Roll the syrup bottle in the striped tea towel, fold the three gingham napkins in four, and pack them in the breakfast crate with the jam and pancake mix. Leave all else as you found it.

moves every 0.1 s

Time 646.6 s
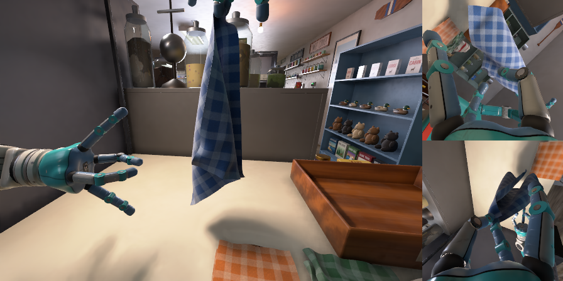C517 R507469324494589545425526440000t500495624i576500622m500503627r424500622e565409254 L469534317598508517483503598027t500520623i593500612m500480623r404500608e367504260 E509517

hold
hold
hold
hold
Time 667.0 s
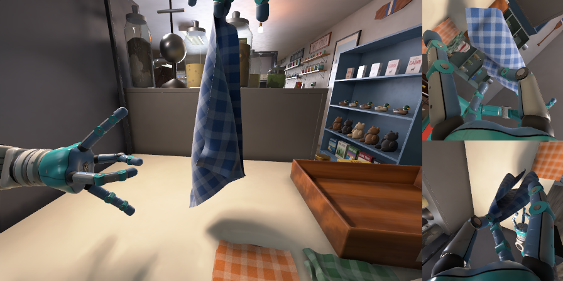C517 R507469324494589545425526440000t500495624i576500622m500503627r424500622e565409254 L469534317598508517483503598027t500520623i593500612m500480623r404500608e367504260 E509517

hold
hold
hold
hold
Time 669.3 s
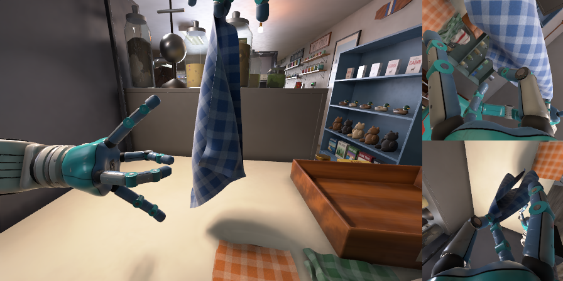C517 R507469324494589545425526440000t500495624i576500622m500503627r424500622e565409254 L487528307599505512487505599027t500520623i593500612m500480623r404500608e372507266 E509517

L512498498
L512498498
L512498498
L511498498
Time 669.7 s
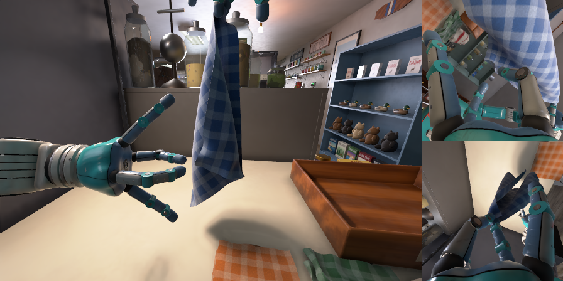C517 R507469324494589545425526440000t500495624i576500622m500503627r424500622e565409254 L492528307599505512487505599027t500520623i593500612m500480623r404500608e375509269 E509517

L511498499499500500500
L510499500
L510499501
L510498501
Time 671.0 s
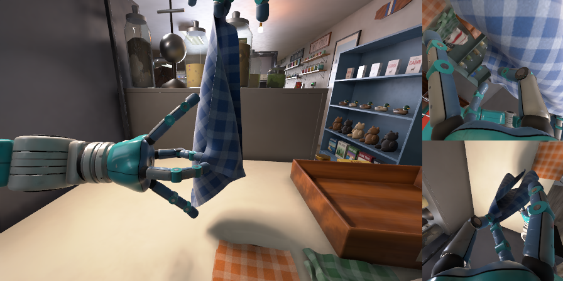C517 R507469324494589545425526440000t500495624i576500622m500503627r424500622e565409254 L500527309599505512487506599027t500520623i593500612m500480623r404500608e381510275 E509517

hold
hold
hold
hold
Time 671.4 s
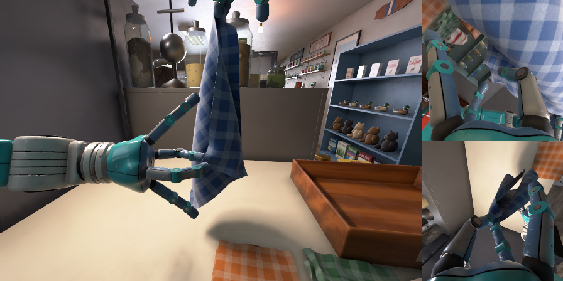C517 R507469324494589545425526440000t500495624i576500622m500503627r424500622e565409254 L500527309599505512487506599027t500520623i593500612m500480623r404500608e381511275 E509517

hold
hold
hold
hold
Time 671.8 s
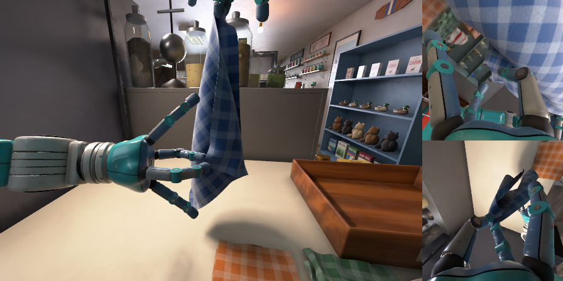C517 R507469324494589545425526440000t500495624i576500622m500503627r424500622e565409254 L500527309599505512487506599027t500520623i593500612m500480623r404500608e381511275 E509517

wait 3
Lt500494500m500504500
hold
L501498500t500494500m500505500
Lt500494500m500505500
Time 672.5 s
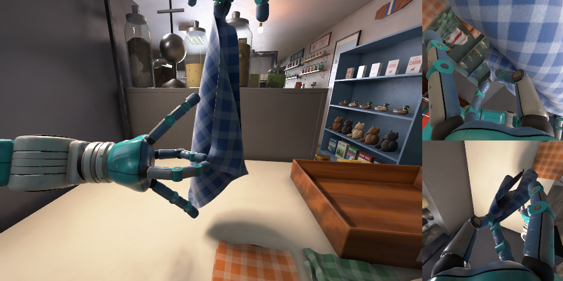C517 R507469324494589545425526440000t500495624i576500622m500503627r424500622e565409254 L501527309599505512487505599018t500514623i593500612m500483623r404500608e381511275 E509517

Lt500494500m500505500
Lt500494500m500505500
Lt500494500m500505500
Lt500494500m500505500
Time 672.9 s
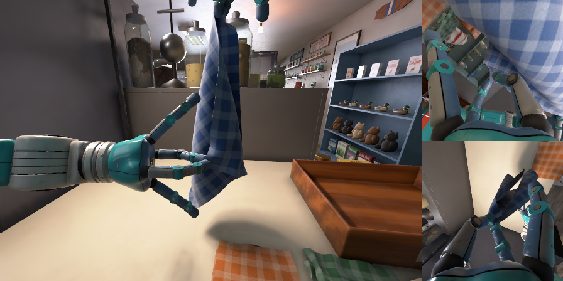C517 R507469324494589545425526440000t500495624i576500622m500503627r424500622e565409254 L501527309599505512487506599005t500507624i593500612m500489623r404500608e381510275 E509517

Lt500495500m500505500
Lt500494500m500505500
Lt500494500m500506500
L500498499m500507500
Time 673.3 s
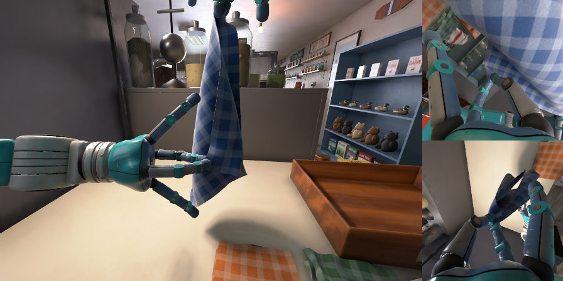C517 R507469324494589545425526440000t500495624i576500622m500503627r424500622e565409254 L501527309599505512487506599000t500504625i593500612m500491625r404500608e381510275 E509517

Lt500495498m500509501
Lt500492496m500511497
Lt500487492i502500498m500518489r504500503
Lt500483489i499500501m500525481r505500504
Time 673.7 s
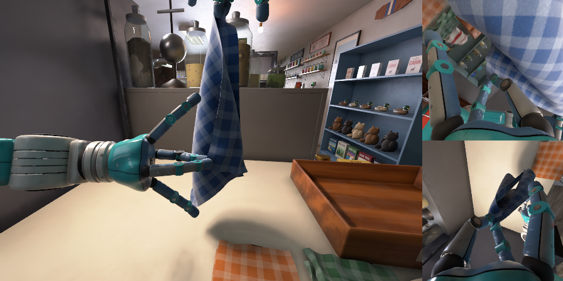C517 R507469324494589545425526440000t500495624i576500622m500503627r424500622e565409254 L501527309599505512487506599000t500501625i592500612m500492627r405500610e381510275 E509517

Lt500482488i496500503m500526480r505500504
Li495500503r505500504
Lt500485490i495500503r505500504
Li494500504r505500504
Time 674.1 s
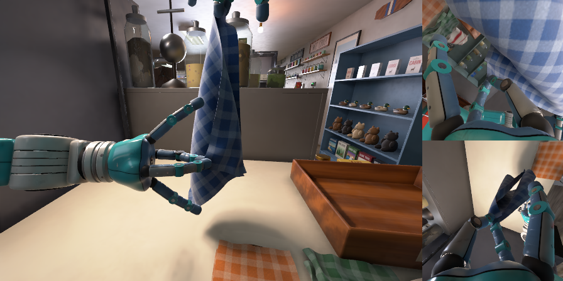C517 R507469324494589545425526440000t500495624i576500622m500503627r424500622e565409254 L501527309599505512487506599000t500499623i586500616m500492626r411500614e381510275 E509517

Li494500503r506500504
Li494500503r506500504
Li495500503r506500504
Li494500503r506500503
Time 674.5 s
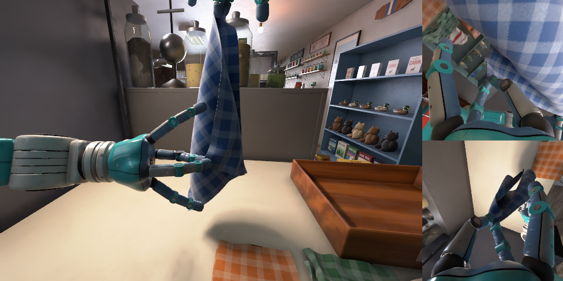C517 R507469324494589545425526440000t500495624i576500622m500503627r424500622e565409254 L501527309599505512487506599000t500499623i580500620m500492626r417500618e381510275 E509517

Lr505500503
R500498499500498499500 L496498500501500503500
R501498499500497498500 L490496502502500507500r504500502
R503498498500496497500 L485494503503500510500r502500501
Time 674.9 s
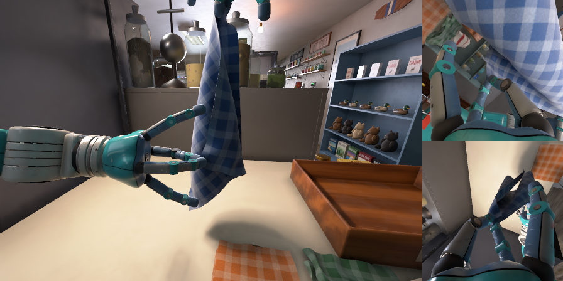C517 R507469324495589545427527437000t500495624i576500622m500503627r424500622e565409255 L498527310599512512487503599000t500499623i576500622m500492626r422500621e379506276 E509517

R503498498500495497500 L484493503503500511500
R503498498499495497500 L484492503503500511500r501500500
R504498498499496497500 L485492504502499511500
R504498498499496497500 L485491505502499511500r501500500
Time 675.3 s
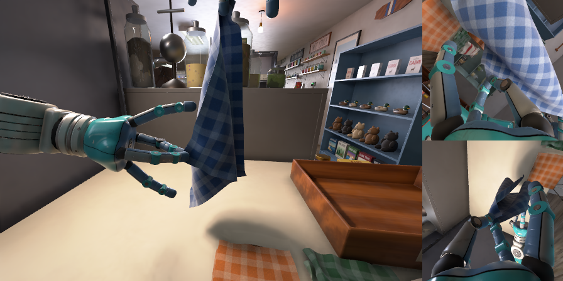C517 R509469324496590543433529432000t500495624i576500622m500503626r424500622e566410255 L491525311595527514486497599000t500499623i576500622m500492626r424500621e376488279 E509517

R504499498500495497500 L485490504503500511500r501500500
R504499498500495497500 L485490504503500511500
R504498498499496497500 L486490504502500511500
R504498498499496497500 L486489504502500511500
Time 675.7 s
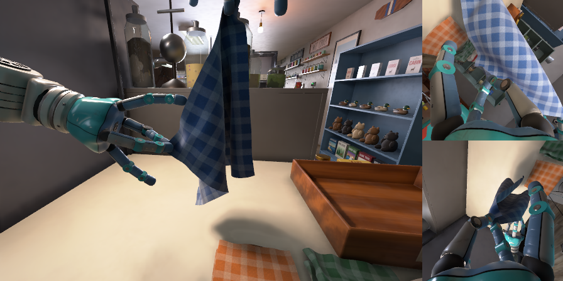C517 R511469323497591542439532428000t500495624i576500622m500503626r424500622e568410255 L484521314590542515487491599000t500499623i576500622m500492626r425500622e375469279 E509517

R504499498500495497500e502499498 L486489504503500511500
R505499498500495497500e502499498 L487489504503499511500
R505498498499495497500e503499499 L487487504503499512500
R506500497499495497500e505500501 L487485505503500513500
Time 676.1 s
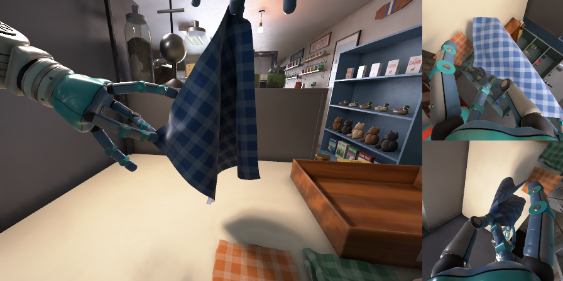C517 R513469323498591541446534423000t500495624i576500622m500503626r424500622e569410255 L478517316581556518489484598000t500499623i576500622m500492626r425500622e379451278 E509517

R506502497499494497500e505501501 L486483505503500514500
R506503497499494496500 L486482505503500514500
R507504497500494496500 L486481506503500514500
R507504497500495497500 L487482506503500514500
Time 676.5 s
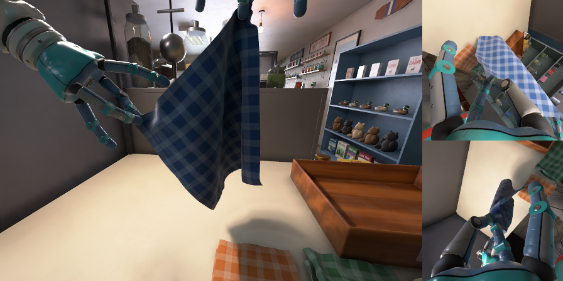C517 R516471322499592540455536418000t500495624i576500622m500503626r424500622e571410255 L471510319568570521492478597000t500499623i576500622m500492626r425500622e387431273 E509517

R507505497499495497500 L489482505504500514500e518468487
R506506497499494496500 L491484505504500514500e512479490
R505506497499494496500 L492486505503499514500e511484493
R505507498499495497500 L494488505503499513500e513485495
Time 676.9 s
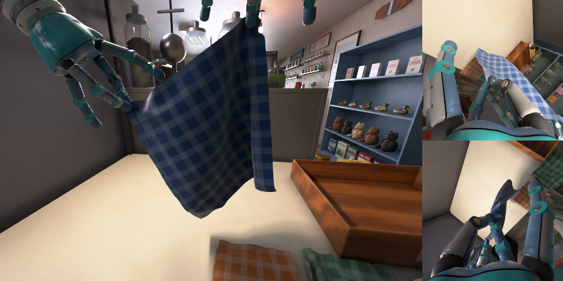C517 R518474321501592539463536414000t500495624i576500622m500503626r424500622e573410255 L467504322552582526497472596000t500499623i576500622m500492626r425500622e393421268 E509517

R506508498500495497500 L497490504503499512500e515486496
R506509498500495497500 L498491504503500512500e516486497
R505510497499495497500 L498491503503500511500e516487497
R504512497499496497500 L498491503502500511500e516488498
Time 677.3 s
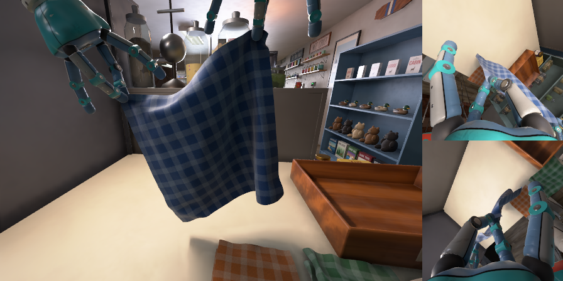C517 R521478321502592538471537412000t500495624i576500622m500503626r424500622e575411256 L465501324537588530502468595000t500499623i576500622m500492626r425500622e399415267 E509517

R505515497500496497500 L498492503502500511500e517489498
R505517498500495497500 L499493503503499511500e515491500
R505518498499495497500 L499493503503499511500e513494501
R504519498499496497500 L499494503502500511500e513495502
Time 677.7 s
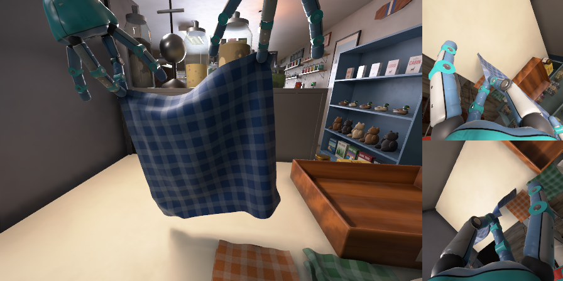C517 R523486320504593538479537410000t500495624i576500622m500503626r424500622e575412258 L464498326522592533507465593000t500499623i576500622m500491626r425500622e405411267 E509517

R504520497499496497500 L499495503502500511500e512497503
R504521497500495497500 L500496502503500511500e512498505
R504523498500495497500 L501497502503500511500e512498506
R503518498500497498500 L501497501502500509500
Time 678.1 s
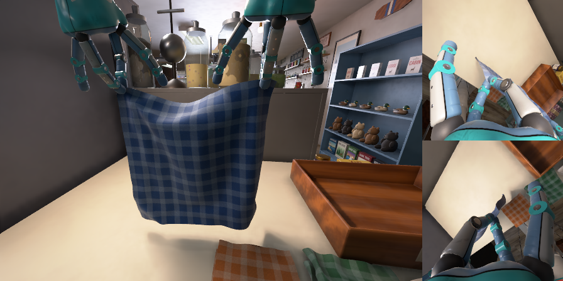C517 R525496319505593537487538408000t500496624i576500622m500503626r424500622e575415261 L464498327507593537512463592000t500499623i576500622m500491626r425500622e410410268 E509517

L500498501e505500502
R500500499500499500500 Le500501501
hold
hold
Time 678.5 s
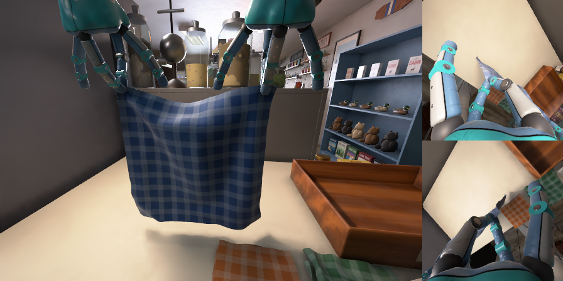C517 R525497319505593537488538408000t500496624i576500622m500503626r424500622e575415261 L464497328506593537513463592000t500499623i576500622m500491626r425500622e412410269 E509517

hold
hold
hold
hold
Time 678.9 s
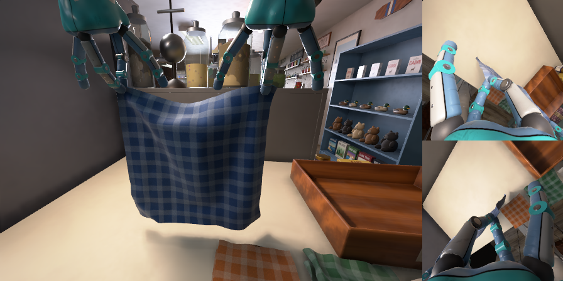C517 R525497319505593537487538408000t500496624i576500622m500503626r424500622e575415261 L464497328506593537513463592000t500499623i576500622m500491626r425500622e412410269 E509517

hold
hold
hold
R500501500 L499500500e498503503
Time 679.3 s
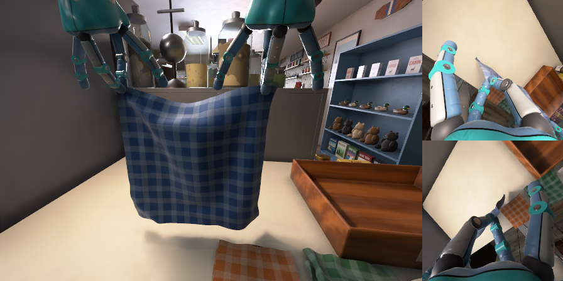C517 R525497319505593537487538408000t500496624i576500622m500503626r424500622e575415261 L464497328506593537513463592000t500499623i576500622m500491626r425500622e411410269 E509517

R501503502 L499502502e496506506
R502503504 L499504504e496507507
R502503504 L499504504e497507507
R502503503 L499503504e496507507
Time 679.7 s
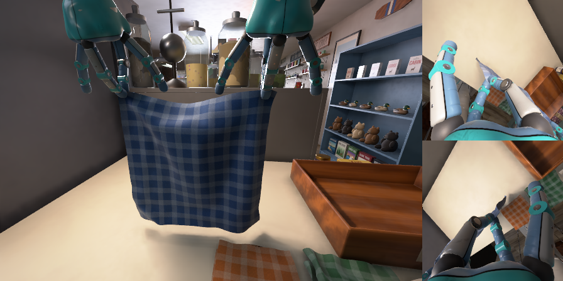C517 R525500321505593537487537408000t500496624i576500622m500503626r424500622e575417262 L463500329506593537513463592000t500499623i576500622m500491626r425500622e410413271 E509517

R501503503 L499502503e496507506
R501503503 L498503503e496507506
R502503503 L498503504e496507506
R502503503 L499503504e496508507
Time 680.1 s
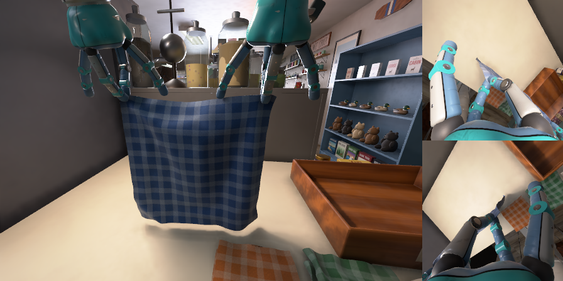C517 R526501323505593537487537408000t500496624i576500622m500503626r424500622e575418264 L463501331506593537513463592000t500499623i576500622m500491626r425500622e408415274 E509517

R502503503 L499503503e497507506
R501502501 L499502501e498505504
Le499502501
hold
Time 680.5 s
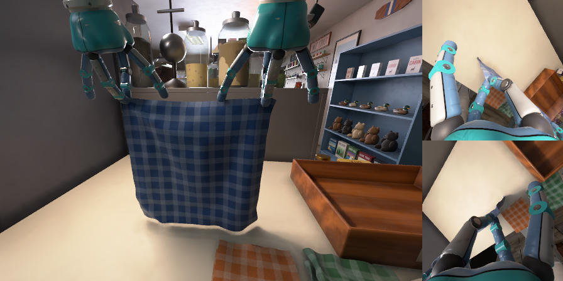C517 R527502323505593537487537408000t500496624i576500622m500503626r424500622e575419264 L463502332506593537513463592000t500499623i576500622m500491626r425500622e407417276 E509517

L500498499
hold
hold
hold
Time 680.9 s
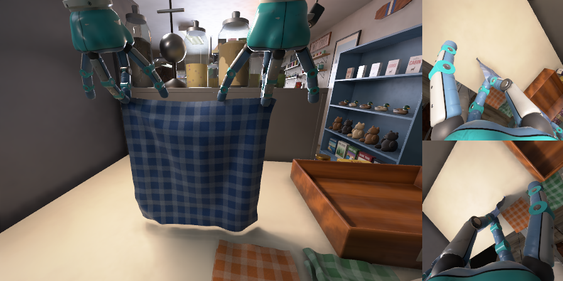C517 R527502323505593537487538408000t500496624i576500622m500503626r424500622e575419264 L463502332506593537513463592000t500499623i576500622m500491626r425500622e407417276 E509517

hold
hold
hold
hold
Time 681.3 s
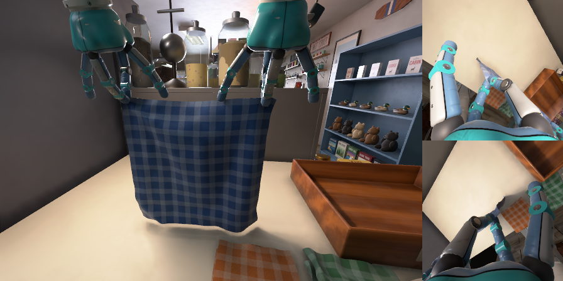C517 R527502323505593537487538408000t500496624i576500622m500503626r424500622e575419264 L463502332506593537513463592000t500499623i576500622m500491626r425500622e407417276 E509517

hold
hold
hold
R500502502 L500502501e500504504
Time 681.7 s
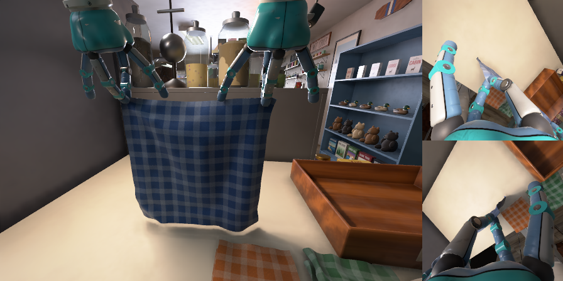C517 R527502324505593537487538408000t500496624i576500622m500503626r424500622e575419264 L463502332506593537513463592000t500499623i576500622m500491626r425500622e407417276 E509517

R500505504 L500506504e499507507
R500507505 L500508506e499509509
R500507505 L501507505e500509509
R501508505 L501507505501499501500e500509509
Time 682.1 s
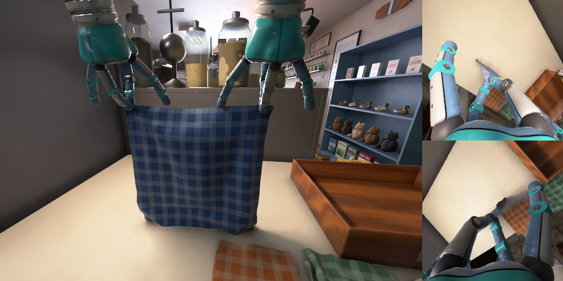C517 R527506326505593537487537408000t500495624i576500622m500503626r424500622e574421266 L463506335506593537513463592000t500499623i576500622m500491626r425500622e406421279 E509517

R501508506 L501507506e500510509
R501508507 L500508507500500500500e499510509
R501508507 L501509507e500510508
R501508507 L501509508e502509508
